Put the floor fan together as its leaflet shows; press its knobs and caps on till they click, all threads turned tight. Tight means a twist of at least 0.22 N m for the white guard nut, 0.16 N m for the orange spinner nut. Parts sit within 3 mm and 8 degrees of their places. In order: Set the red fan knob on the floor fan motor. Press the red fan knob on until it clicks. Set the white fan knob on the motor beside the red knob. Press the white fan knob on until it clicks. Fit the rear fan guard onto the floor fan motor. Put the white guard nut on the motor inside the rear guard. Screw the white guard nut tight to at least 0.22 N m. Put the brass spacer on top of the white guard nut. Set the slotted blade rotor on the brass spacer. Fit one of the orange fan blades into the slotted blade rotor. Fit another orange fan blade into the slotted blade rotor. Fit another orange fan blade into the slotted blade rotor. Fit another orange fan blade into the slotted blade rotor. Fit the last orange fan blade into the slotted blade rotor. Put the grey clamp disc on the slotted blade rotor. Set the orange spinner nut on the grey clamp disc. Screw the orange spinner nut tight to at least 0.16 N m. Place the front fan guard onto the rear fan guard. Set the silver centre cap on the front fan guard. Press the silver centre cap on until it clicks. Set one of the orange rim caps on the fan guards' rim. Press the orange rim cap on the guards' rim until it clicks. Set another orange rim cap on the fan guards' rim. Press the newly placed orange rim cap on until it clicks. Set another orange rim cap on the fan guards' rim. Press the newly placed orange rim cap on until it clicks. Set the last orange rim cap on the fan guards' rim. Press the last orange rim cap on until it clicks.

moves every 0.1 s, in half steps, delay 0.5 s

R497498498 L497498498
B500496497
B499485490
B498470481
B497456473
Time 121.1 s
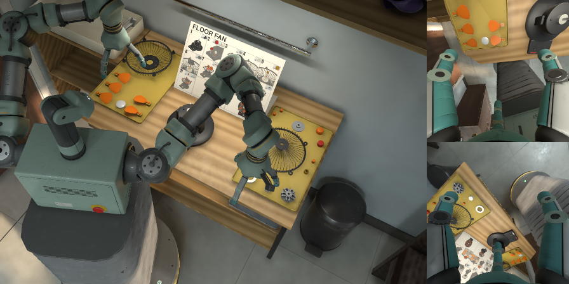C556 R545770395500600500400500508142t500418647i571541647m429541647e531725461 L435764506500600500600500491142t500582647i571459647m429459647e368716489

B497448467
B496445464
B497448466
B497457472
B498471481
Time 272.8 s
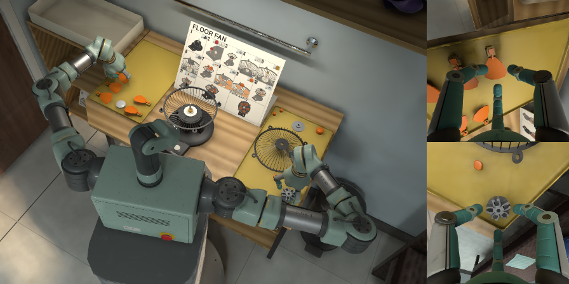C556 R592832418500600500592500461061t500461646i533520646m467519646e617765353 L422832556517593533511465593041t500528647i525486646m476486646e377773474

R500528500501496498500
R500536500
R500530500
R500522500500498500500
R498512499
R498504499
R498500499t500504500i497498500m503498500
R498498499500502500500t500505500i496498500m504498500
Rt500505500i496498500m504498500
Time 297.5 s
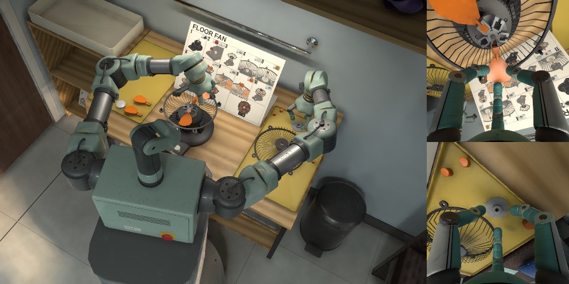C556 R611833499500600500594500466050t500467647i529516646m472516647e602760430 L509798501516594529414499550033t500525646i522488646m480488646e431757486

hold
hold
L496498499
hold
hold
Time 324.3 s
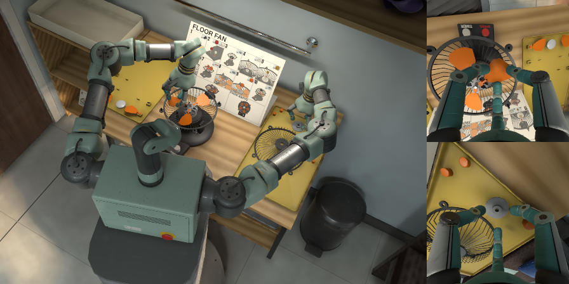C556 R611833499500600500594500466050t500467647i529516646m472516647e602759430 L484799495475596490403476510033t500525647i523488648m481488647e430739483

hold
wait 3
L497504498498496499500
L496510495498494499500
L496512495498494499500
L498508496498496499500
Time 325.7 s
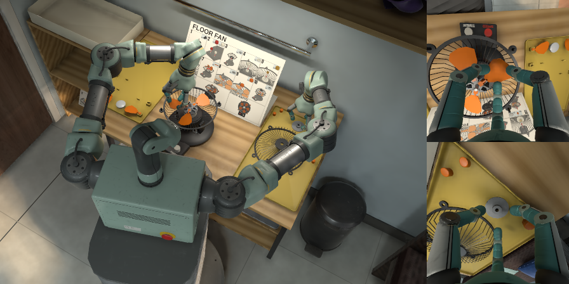C556 R611833499500600500594500466050t500467647i529516646m472516647e602759430 L485801494476596488403477507033t500525647i523488648m481488647e430741484

L499502509462490497500
L496504509463490493500
L494508505475494484500
L492510501486496478500
L488512499498500472500
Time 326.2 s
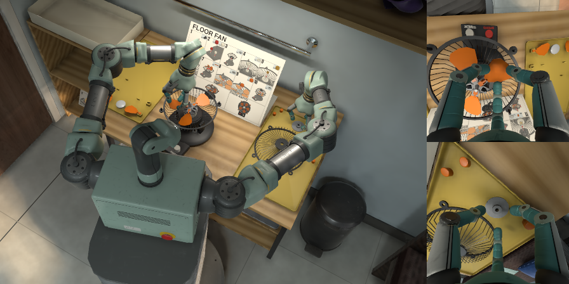C556 R611833499500600500594500466050t500467647i529516646m472516647e602759430 L485801494476596483403477507033t500525647i523488648m481488647e430741484

L488512499502500470500
L491508499502500477500
hold
hold
hold
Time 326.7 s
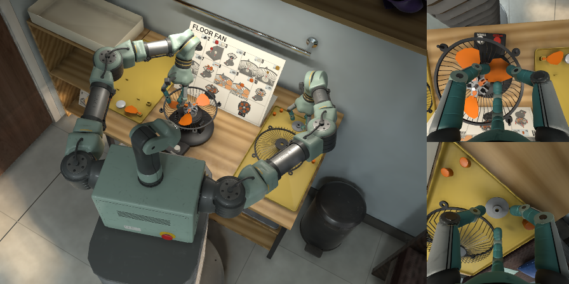C556 R611833499500600500594500466050t500467647i529516646m472516647e602759430 L484803495486592463401487506033t500526647i523489648m481489647e430746485

L495502496501500491500
L494508495502502487500
L492510497502502487500
L497508498
L498506499
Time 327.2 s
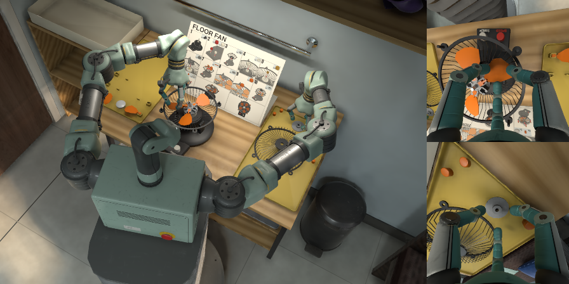C556 R611833499500600500594500466050t500467647i529516646m472516647e602759430 L483805495497593463400499505033t500526647i523489648m481489647e421751486

L498504499t500476488i468517480m528517481
Lt500482492i475513486m521513487
L497500498t500493497i490504495m506504496
Lt500502499i500498498m495498499
Lt500503500i502497499m494497500
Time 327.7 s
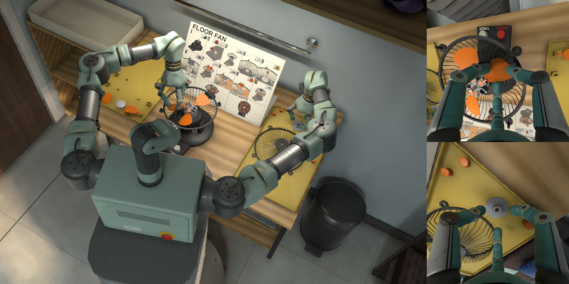C556 R611833499500600500594500466050t500467647i529516646m472516647e602759430 L483807495503593464400506506033t500526647i523489648m481488647e417754486

Lt500504500m493497500
Lt500502500m496498500
Lm499500500
hold
L498496499
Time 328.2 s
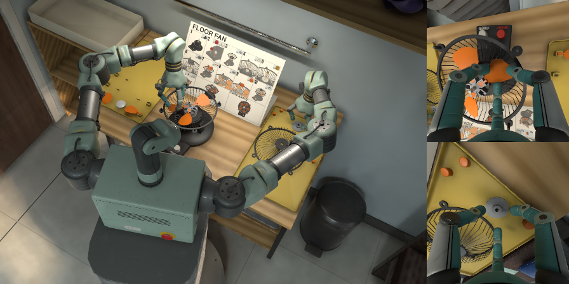C556 R611833499500600500594500466050t500467647i529516646m472516647e602759430 L483807495503593464400505506034t500526646i522488646m480488646e417755486

L497492500
L498484503
L494474505
L480456510500502500500
L457442515500504503500
L420452528501508506500
L391482537502510507500
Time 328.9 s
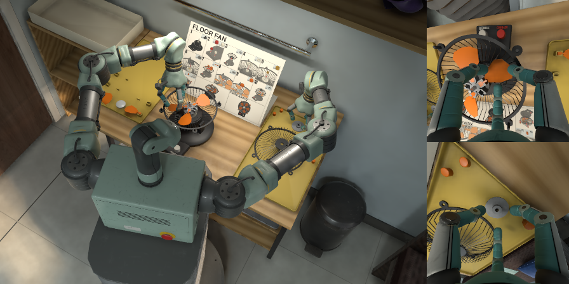C556 R611833499500600500594500466050t500467647i529516646m472516647e602759430 L483807495503593464400505506041t500529646i525486647m475486646e417755486

L379534543501512508500
L385574542501512508500
L393602538500512510500
L399608537501512508500
L400606536501512508500
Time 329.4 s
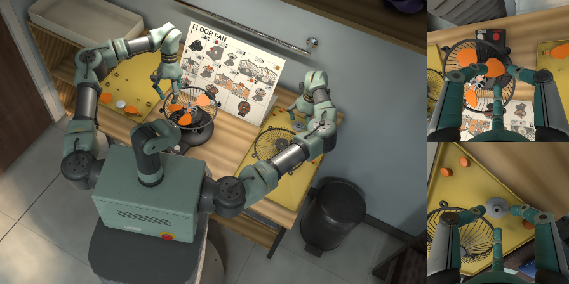C556 R611833499500600500594500466050t500467647i529516646m472516647e602759430 L477799499501594465400504509041t500529646i525486647m475486646e414747485

L404600534501512508500
L422582525501510508500
L447560516
L471536509502504504500
L482522504502502501500
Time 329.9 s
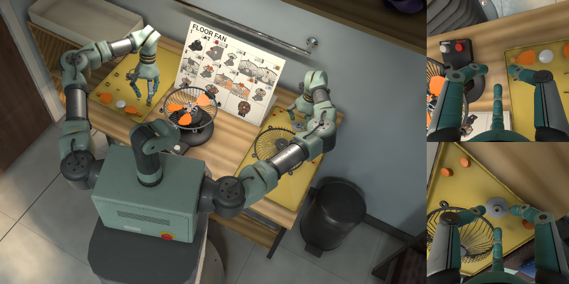C556 R611833500500600500594500466050t500467647i529516646m472516647e602759430 L452813508492593465402498517041t500529646i525486647m475486646e402751484

hold
hold
hold
hold
hold
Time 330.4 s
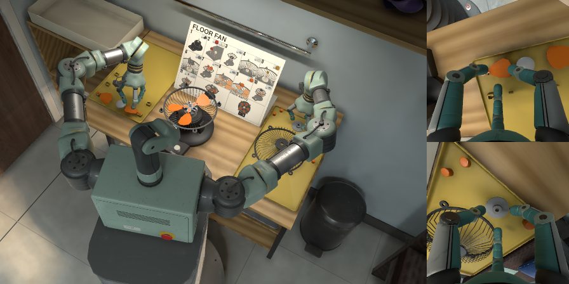C556 R611833499500600500594500466050t500467647i529516646m472516647e602759430 L437831514485593466403493524041t500529646i525486647m475486646e398760483

L498498499
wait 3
L500510493500504500500
L501524491500506500500
L501530491
L499526494
L500516497
L498510499
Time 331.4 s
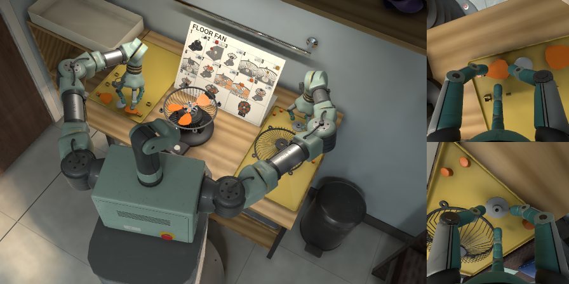C556 R611833499500600500594500466050t500467647i529516646m472516647e602759430 L436832514485593467403493524041t500529646i525486647m475486646e397760483

L498504499
Lt500497500i496502500m503502500
L498500496500502500500t500496500m504502500
Lt500496500i496503500m504502500
Lt500496500i500501500m499500500
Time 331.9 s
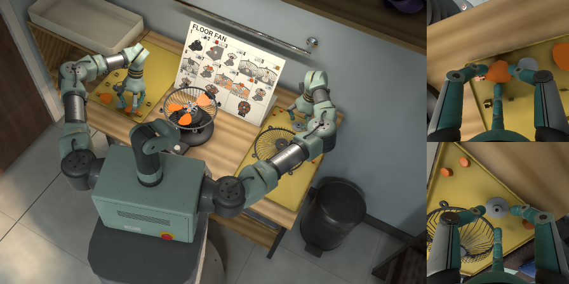C556 R611833499500600500594500466050t500467647i529516646m472516647e602759430 L436837513484593467404493527041t500529646i525486647m475486646e398763484

Lt500501500i499501499m501500499
Lt500492497i488507495m512507495
Lt500484493i478512488m522513489
Lt500478489i470517482m528516483
Lm527515484
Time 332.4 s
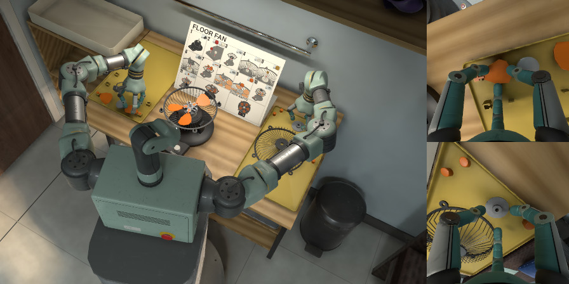C556 R611833499500600500594500466050t500467647i529516646m472516647e602759430 L436838514484593467404493527036t500526646i523487647m477487647e398764484

L497492498
L498484496
L498478496
L502472497
L514452495504506498500
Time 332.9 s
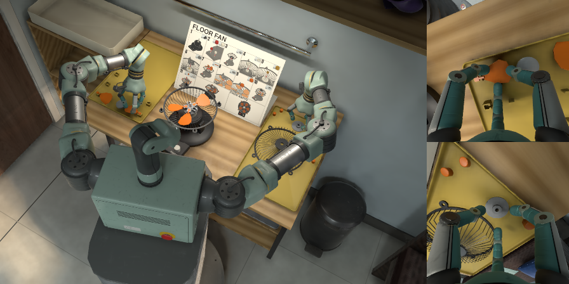C556 R611833499500600500594500466050t500467647i529516646m472516647e602759430 L436838514483593467404493528034t500525646i523488647m479488646e398764484

L532428494509514494500
L555404488515526493500
L572390486520534493500
L583382484522538494500
L586380484522540494500e547430500
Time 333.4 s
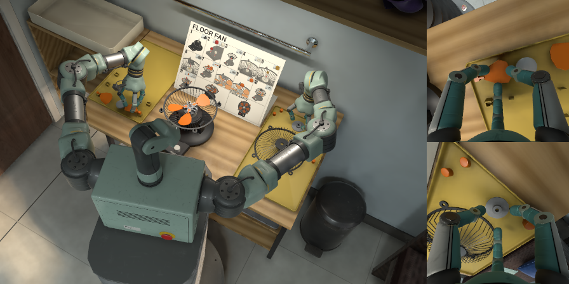C556 R611833499500600500594500466050t500467647i529516646m472516647e602759430 L436835513483593467404493528034t500525646i523487647m479488646e398762483

L588380485522540496500
L592388483522542496500
L607416482523542499500
L624452479522540501500
L635486477522540504500
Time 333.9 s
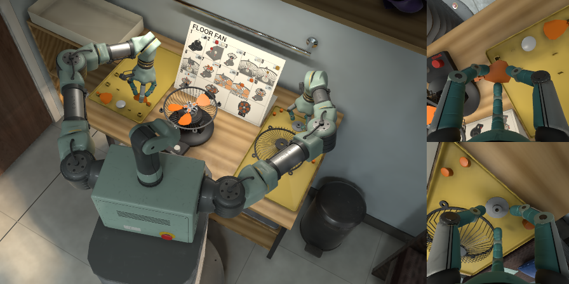C556 R611833499500600500594500466050t500467647i529516646m472516647e602759430 L450813512483597483412492547034t500525646i523487647m479488646e400749483

L632504478522538504500
L605514482518532503500
L569520486513524502500
L535520493507514500500
L518514496504508501500
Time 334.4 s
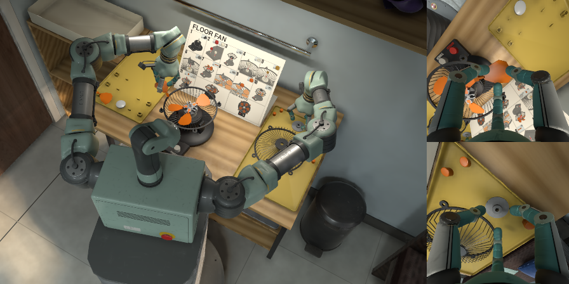C556 R611833499500600500594500466050t500467647i529516646m472516647e602759430 L474795509481598506431483570034t500525646i523487647m479488646e415735482

L507506498
hold
hold
hold
hold
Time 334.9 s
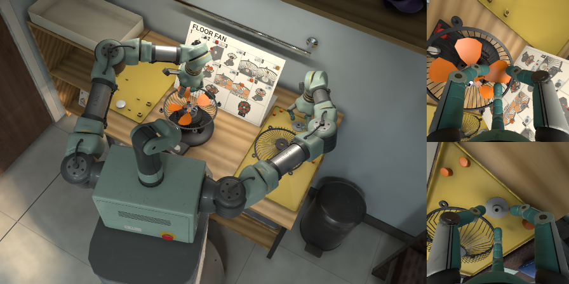C556 R611833499500600500594500466050t500467647i529516646m472516647e602759430 L493798507481596520446473580034t500525646i523487647m479488646e434735482

hold
hold
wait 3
L497504500500498500500
L496508502500494500500
L496512502
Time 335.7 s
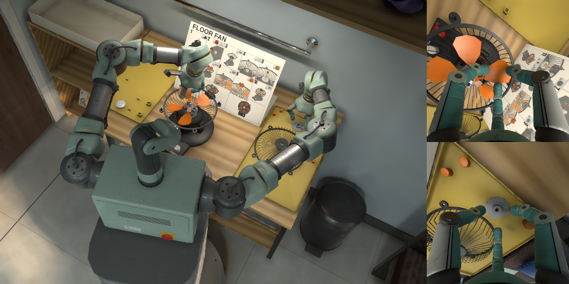C556 R611833499500600500594500466050t500467647i529516646m472516647e602759430 L494799507481596521447472580034t500525646i523487647m479488646e435735482

L496508499
L497504498
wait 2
L495502496499500502500
L498502496497496515500
L502502497494492528500
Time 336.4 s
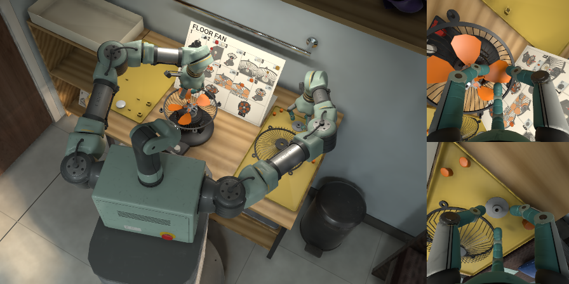C556 R611833499500600500594500466050t500467647i529516646m472516647e602759430 L494801507481596520445472579034t500525646i523488647m479488646e436737482

L510502500490490537500
L510504503484490535500
L506506505479494522500
L498508506476496505500
L494512508473500493500
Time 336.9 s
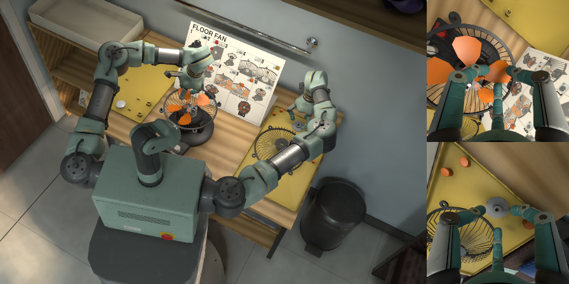C556 R611833499500600500594500466050t500467647i529516646m472516647e602759430 L493802507477595518445471578034t500525646i523488647m479488646e437737482

L493512507473500490500
L495508504481500491500
L497504500491500496500
hold
hold
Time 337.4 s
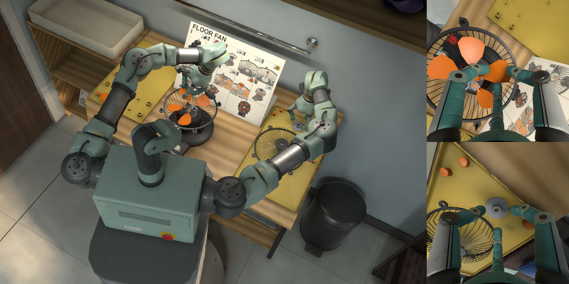C556 R612833499500600500594500466050t500467647i529516646m472516647e602759430 L495803508459591504446473580034t500525646i523488647m480488646e454737477

hold
hold
hold
L495496496
hold
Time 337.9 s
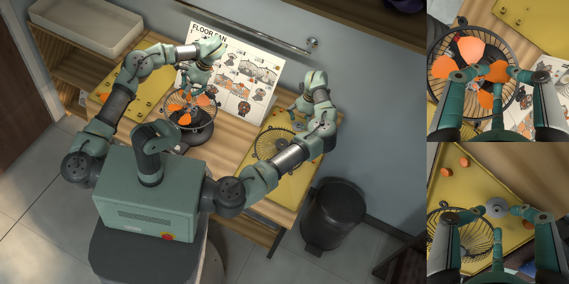C556 R612833499500600500594500466050t500467647i529516646m472516647e602759430 L494805509463593493445484582034t500525646i523488647m479488646e454740478

hold
L495498496
hold
hold
hold
L496504499492500497500
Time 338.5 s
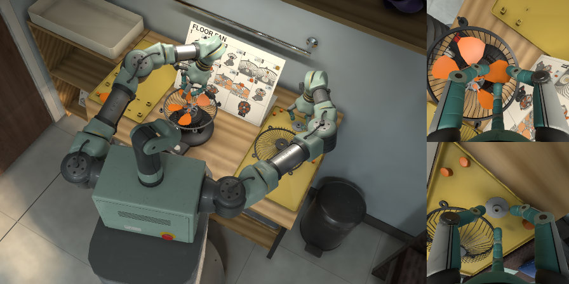C556 R611833499500600500594500466050t500467647i529516646m472516647e602759430 L494805509463593493445484582034t500525646i523488647m479488646e454740478

L494508501486498495500
L494512501
L496508499494496498500
L495508496
Lt500478490i470516482
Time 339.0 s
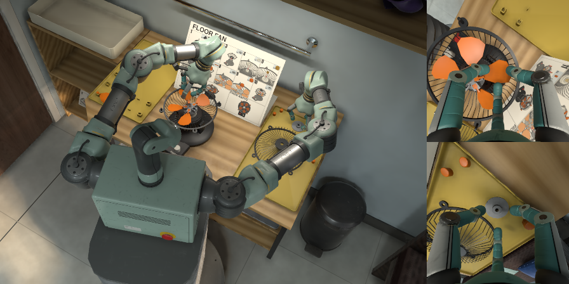C556 R611833499500600500594500466050t500467647i529516646m472516647e602759430 L494805508463593493445484582034t500525646i523488647m479488646e454740478

L495502496t500484493i477512487m520512489
Lt500495498i490504496m507504497
Lt500502500i500499499m497499500
Lt500504501i502498500m496498501
Li502497500m496497501
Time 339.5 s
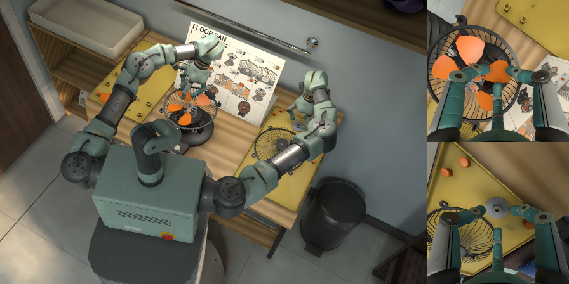C556 R611833499500600500594500466050t500467647i529516646m472516647e602759430 L494807509465593487443491582034t500525646i523488647m479488646e455743478

Li502498500
L498496496m499499500
L498494496
L501486498
L500476500501500498500
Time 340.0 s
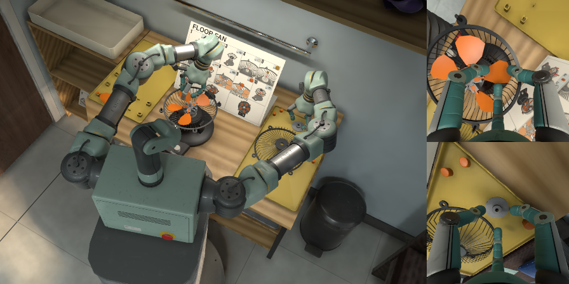C556 R611833499500600500594500466050t500467647i529516646m472516647e602759430 L494807509465593487443491582038t500527646i523487647m477487646e454743478

L486456502501502496500
L460440503503508492500
L419442510505518486500
L381460517507526480500
L359490524509532477500
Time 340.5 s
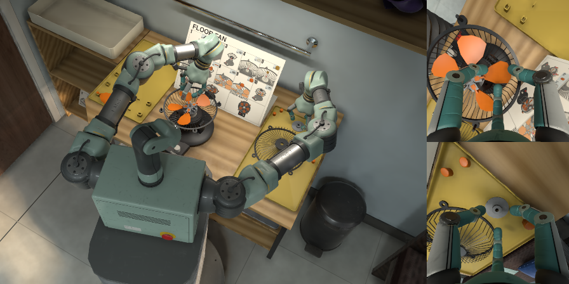C556 R611833499500600500594500466050t500467647i529516646m472516647e602759430 L494806509465593487443490582042t500529647i525485647m475486647e455743478

L355514523510532475500
L360540522512534477500e319540507
L366554521514534478500
L368562522514534481500
L368564522516532482500
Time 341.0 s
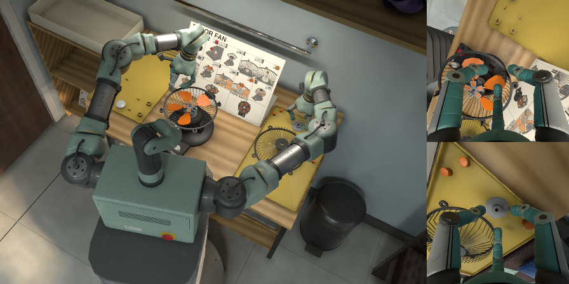C556 R611833499500600500594500466050t500467647i529516646m472516647e602759430 L480797512473596494452492587042t500529647i525485646m475486647e439734480

L366564521517532483500
L366564521520534483500
L366564521519534484500
L369564521521534485500
L374564520521532485500
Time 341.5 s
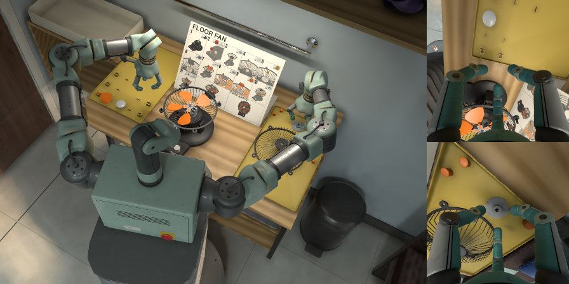C556 R611833499500600500594500466050t500467647i529516646m472516647e602759430 L451806518490599509475489596042t500529647i525485646m475486647e397740481

L383562519521530488500
L408554515519524491500
L437542509515518493500
L466528505
L482516501504504498500
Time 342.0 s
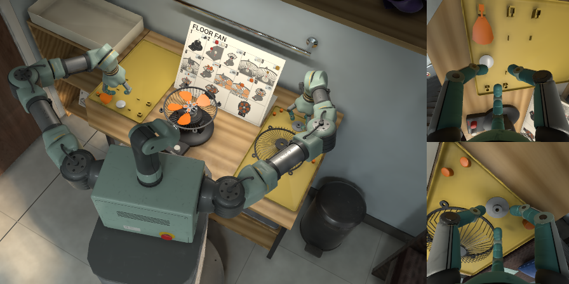C556 R611832499500600500594500466050t500467647i529516646m472516647e602759430 L422821523506597523498477597042t500529647i525485646m475486647e366753467

L492506501503502500500
hold
hold
hold
hold
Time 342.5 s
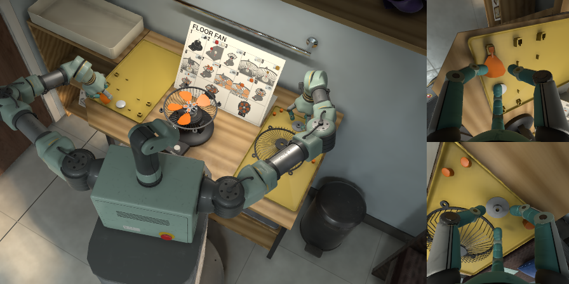C556 R611832499500600500594500466050t500467647i529516646m472516647e602759430 L406832526516593532510466593042t500529647i525485646m475486647e352762454

hold
L504498498
hold
L504496498
hold
L501496498
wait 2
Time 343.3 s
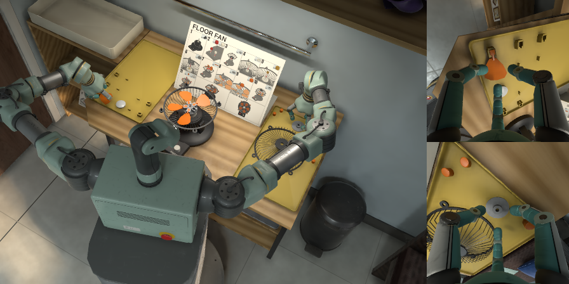C556 R611833499500600500594500466050t500467647i529516646m472516647e602759431 L405832527517593533511465593042t500529647i525485646m475486647e351763454

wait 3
L501510491500502500500
L502522487500504500500
L502530487
L502526494500504500500
L501518498
L501510498
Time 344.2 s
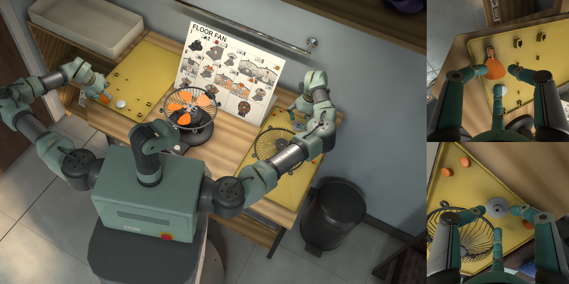C556 R611833499500600500594500466050t500467647i529516646m472516647e602759430 L406832527517593533511465593042t500529647i525485646m475486647e351763454

L500506497
Lt500495500i498500501m504502500
Lt500494500i497500501m504503500
L498502496500502500500t500494500m504503500
Lt500499500i501497501m505503500
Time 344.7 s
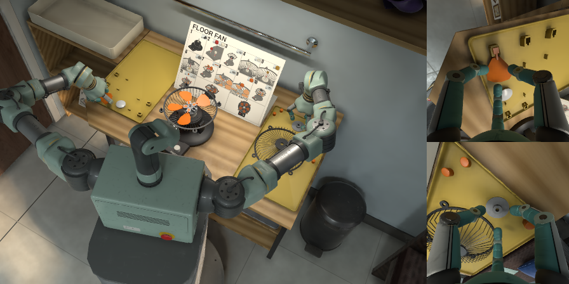C556 R611832499500600500594500466050t500467647i529516646m472516647e602759430 L406838525517593532514465593040t500529647i524487646m475486647e351765454

L500502497t500499499m505503500
Lt500493498i495501499m506503498
Lt500484494i484507493m516509492
Lt500476489i474513485m525515484
Lt500474487i471515482m528517481
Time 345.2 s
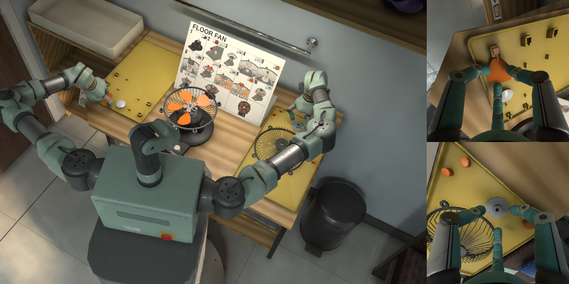C556 R611832499500600500594500466050t500467647i529516646m472516647e602759431 L406838525517593532514465593034t500525648i522489646m478487647e352766454

L498496496500498500500
L498488496
L500480497
L502470497500498497500e502484504
L524456488497498498500
L554442477494500498500t500477489i473514485m525515484
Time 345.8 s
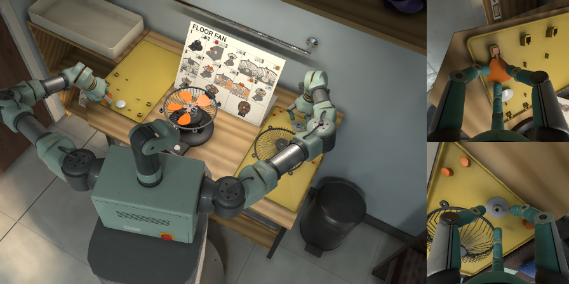C556 R611833499500600500594500466050t500467647i529516646m472516647e602759431 L407838525518593532515465593033t500525647i522489647m480488647e352766454

L590430464491502499500t500481492i478511489m520513489
L616422456488504499500
L628420450487504498500
L632420448487504498500
L630420446485504497500e578450559
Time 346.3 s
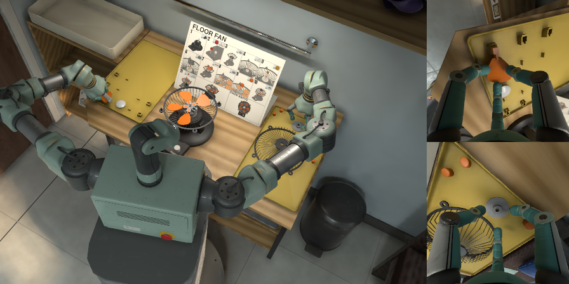C556 R611833499500600500594500466050t500467647i529516646m472516647e602759430 L407834525518593532513466593033t500525647i522489647m480487647e351763454

L630420446485504497500
L629420448485504497500
L630422446485504497500
L630428446485504497500
L633434446486504495500
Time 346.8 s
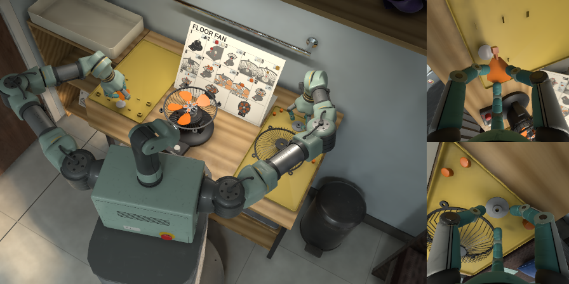C556 R611833499500600500594500466050t500467647i529516646m472516647e602759431 L431818516520595524515473595033t500524647i523489647m480487647e360756463

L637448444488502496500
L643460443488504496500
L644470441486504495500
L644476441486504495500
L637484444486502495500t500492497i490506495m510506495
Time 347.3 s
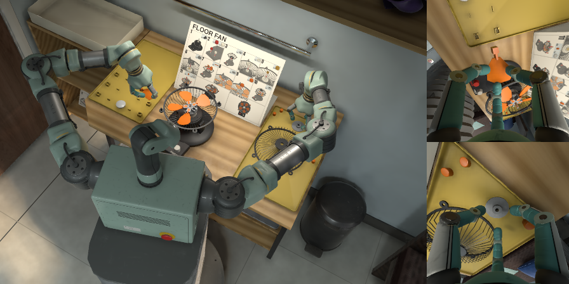C556 R611833499500600500594500466050t500467647i529516646m472516647e602759430 L460801504522597513517484597033t500524647i523489647m480487647e380745475

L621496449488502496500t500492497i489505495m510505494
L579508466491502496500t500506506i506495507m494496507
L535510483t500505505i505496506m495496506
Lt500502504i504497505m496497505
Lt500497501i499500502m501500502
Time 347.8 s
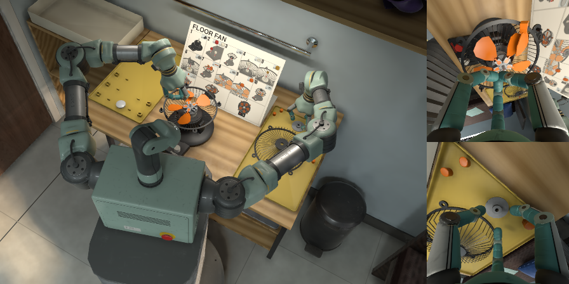C556 R611833499500600500594500466050t500467647i529516646m472516647e602759430 L492793492525597502519493598000t500509641i506497639m494497640e407740483

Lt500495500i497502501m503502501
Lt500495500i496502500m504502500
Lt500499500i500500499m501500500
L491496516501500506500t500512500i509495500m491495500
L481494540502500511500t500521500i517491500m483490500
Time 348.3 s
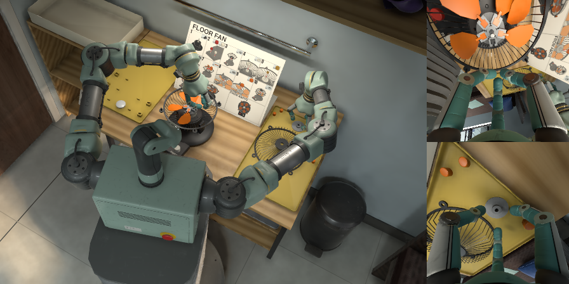C556 R611833499500600500594500466050t500467647i529516646m472516647e602759430 L509794485527596496520499598009t500513646i511494646m490494646e423741484

L470492565503500520500t500526500i522487501m477487500
L465492576504500522500t500519500i518490500m482490500
R497496498 L463496582504500525500
L463498582506500526500
L467502572505500524500
